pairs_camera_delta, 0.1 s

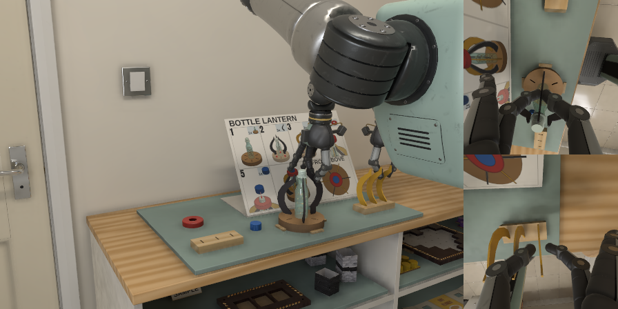R 457 54 1304, 6 98 21, 88 -15 44, 15, tips 0 -18 145, 23 101 131, 0 15 147, -23 101 131. L 226 57 1186, -2 95 30, 47 28 -84, 0, tips 0 9 144, 23 -83 144, 0 -5 146, -23 -84 143. Base. Camera 458, -1 -98 -22

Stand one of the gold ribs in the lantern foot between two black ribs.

R: position x=+0 y=+0 z=+0 grip=-1 thumb thumb_x=+0 thumb_y=+0 thumb_z=+0 index index_x=+0 index_y=+2 index_z=-2 middle middle_x=+0 middle_y=+0 middle_z=+0 ring ring_x=+0 ring_y=+2 ring_z=-2 | L: position x=+0 y=+5 z=+0 thumb thumb_x=+0 thumb_y=-21 thumb_z=-12 index index_x=+0 index_y=-5 index_z=-4 middle middle_x=+0 middle_y=+32 middle_z=-21 ring ring_x=+0 ring_y=-5 ring_z=-4 | base forward=+0 left=+0 turn_left=+0.0
